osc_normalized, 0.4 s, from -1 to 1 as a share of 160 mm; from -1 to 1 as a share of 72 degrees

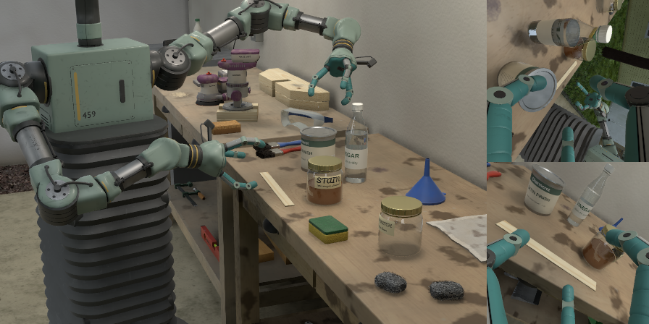R 340 305 92, 7 97 -23, 100 -7 0, 105, tips 0 -61 146, 52 30 146, -52 30 146. L 259 634 218, 58 -54 -62, 73 0 68, 84, tips 0 40 147, 34 -20 147, -62 -36 148. Camera 1903 -570 664, -84 46 -30, 48 87 -2

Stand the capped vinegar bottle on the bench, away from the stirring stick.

[0.000, 0.000, 0.000, 0.000, 0.000, 0.000, -0.49, 0.000, 0.000, 0.000, 0.000, 0.000, 0.000, 0.000, 0.000, 0.000, -0.088, 0.004, 0.054, 0.000, 0.000, 0.000, -0.27, 0.000, 0.000, 0.000, 0.000, 0.000, 0.000, 0.000, 0.000, 0.000]
